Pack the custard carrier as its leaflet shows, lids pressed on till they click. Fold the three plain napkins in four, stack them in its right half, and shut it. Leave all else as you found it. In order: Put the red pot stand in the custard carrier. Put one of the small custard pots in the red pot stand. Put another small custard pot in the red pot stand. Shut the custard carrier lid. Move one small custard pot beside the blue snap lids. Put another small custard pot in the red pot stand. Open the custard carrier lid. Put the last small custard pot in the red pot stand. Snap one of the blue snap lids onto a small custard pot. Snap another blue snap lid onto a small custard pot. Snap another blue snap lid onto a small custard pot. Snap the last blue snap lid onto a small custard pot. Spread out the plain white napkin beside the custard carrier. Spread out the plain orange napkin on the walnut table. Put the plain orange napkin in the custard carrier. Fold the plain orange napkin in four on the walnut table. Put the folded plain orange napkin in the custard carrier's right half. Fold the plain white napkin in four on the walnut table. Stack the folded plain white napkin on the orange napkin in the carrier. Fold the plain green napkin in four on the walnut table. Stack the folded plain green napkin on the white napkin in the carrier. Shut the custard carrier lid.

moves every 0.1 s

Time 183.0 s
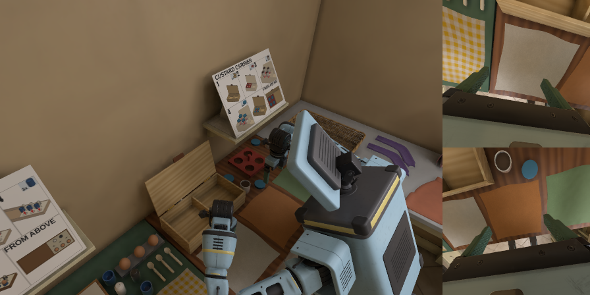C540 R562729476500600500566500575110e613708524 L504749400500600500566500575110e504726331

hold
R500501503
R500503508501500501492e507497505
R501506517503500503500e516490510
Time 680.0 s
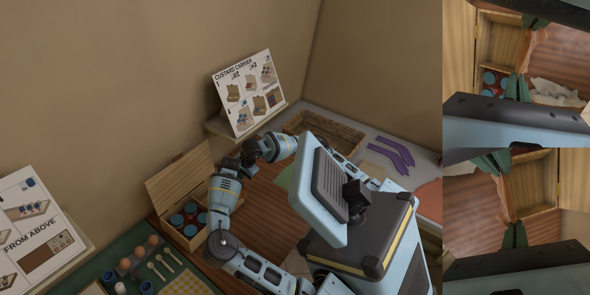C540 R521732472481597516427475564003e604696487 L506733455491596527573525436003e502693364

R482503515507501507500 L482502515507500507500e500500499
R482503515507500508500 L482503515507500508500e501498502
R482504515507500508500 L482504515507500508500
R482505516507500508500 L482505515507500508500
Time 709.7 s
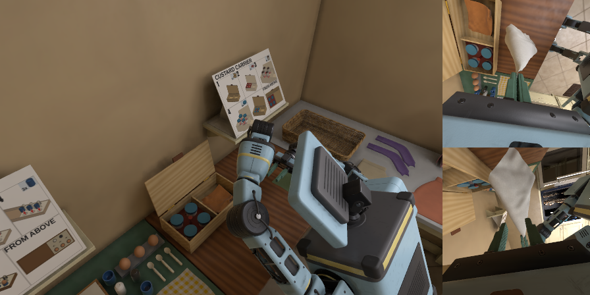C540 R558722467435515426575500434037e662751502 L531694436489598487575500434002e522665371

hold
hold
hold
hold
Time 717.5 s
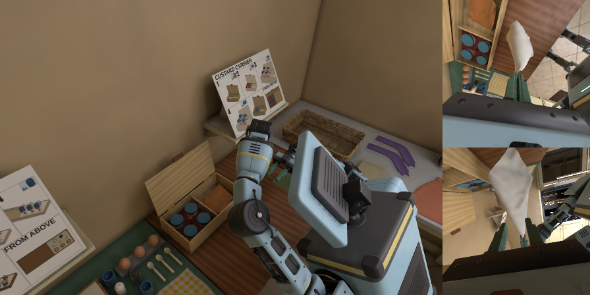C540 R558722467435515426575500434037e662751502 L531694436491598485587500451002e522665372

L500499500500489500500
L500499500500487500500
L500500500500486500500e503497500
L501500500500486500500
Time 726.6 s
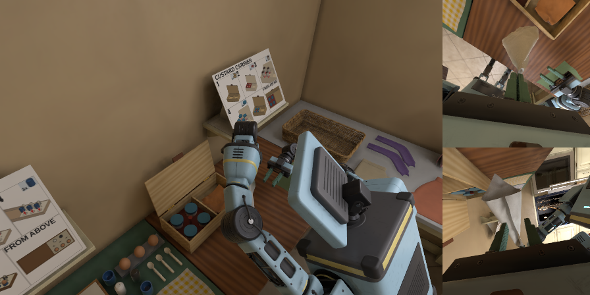C540 R554729464443519420581501442034e656753501 L532694438516599494534500594002e517669370

R497505499 L500500501500515500500
R497506498501498500500 L500500500500514500500
R498506498501498500500 L500500500500514500500
R497505498501498499500 L500500501500515500500
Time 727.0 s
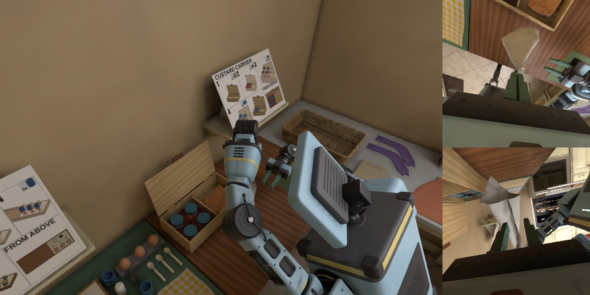C540 R553732464445520419583501444031e653754501 L532694438514599491554500584002e518670372

R497505498501498499500 L500501501500515500500e504498504
R497506498501498499500 L500500500500515500500
R497506498501498499500 L500499500500514500500e505495502
R497505499500498500497 L500500501500514500500e506494501
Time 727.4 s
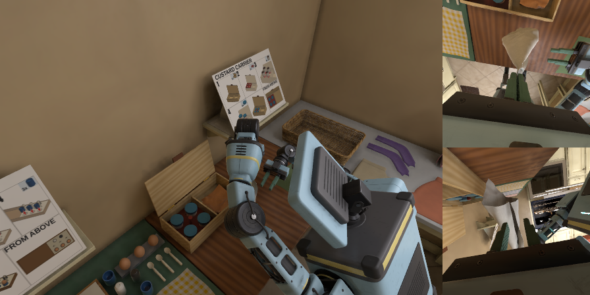C540 R552734463448522417585500447030e651754500 L532694439512599488571500570002e520669374

R498505499500498500500 L500500501500513500500
R498505498501498499500 L500500501500512500500e505496501
R498504499 L499500500500511501500
R498503499501499500500 L500500500500509501500e504496500
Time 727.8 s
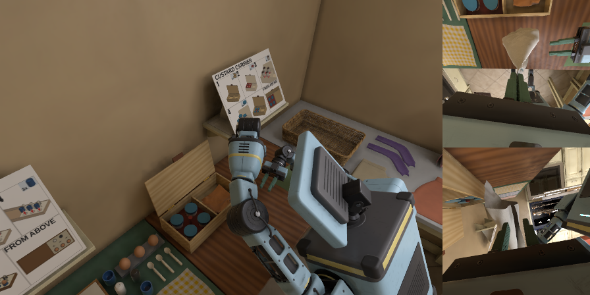C540 R551736462450523416586500449028e649754500 L532694439509599486583500556002e522667374

R499503499 L500500500500508500500
R499502499500499500500 L500500501500507500500
R499502499500499499500 L500500501500506500500e502499500
R499502499 L500500500500504500500
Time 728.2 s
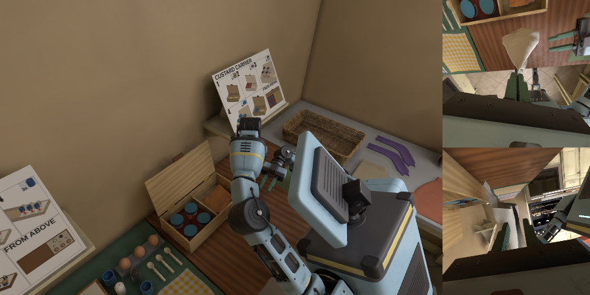C540 R550737462452523416587500450028e648754500 L532694439508599485588500547002e523666375

L500499500500503500500
R499501500500499500500 L500500500500502500500
hold
R500500500
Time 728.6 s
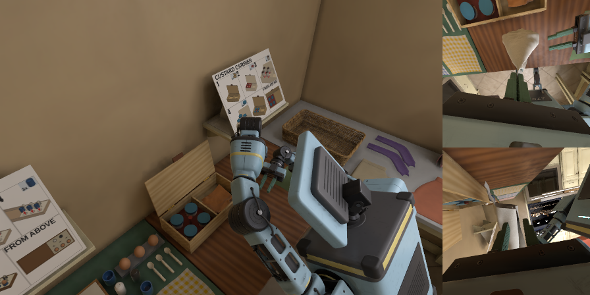C540 R550738462453524415587500451028e647754499 L532694439508599485589500545002e523666375

hold
hold
hold
hold
hold
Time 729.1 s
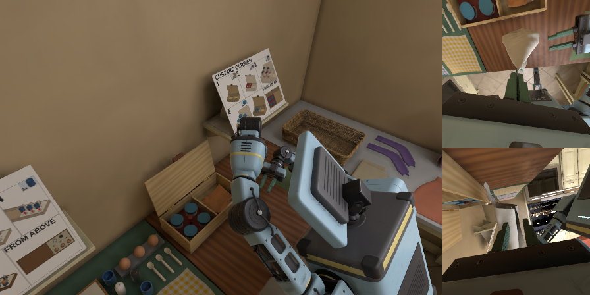C540 R550738462453523415587500451028e647754500 L532694439508599485589500545002e523666375

hold
hold
hold
hold
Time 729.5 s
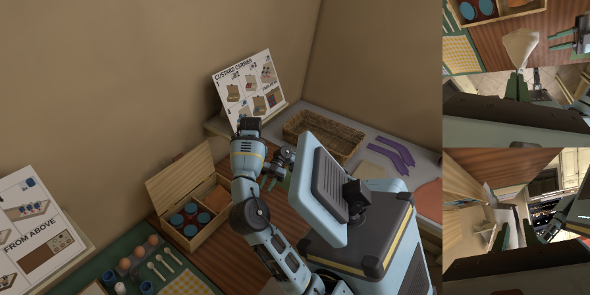C540 R550738462453523415587500451028e647754500 L532694439508599485589500545002e523666375

hold
hold
hold
hold
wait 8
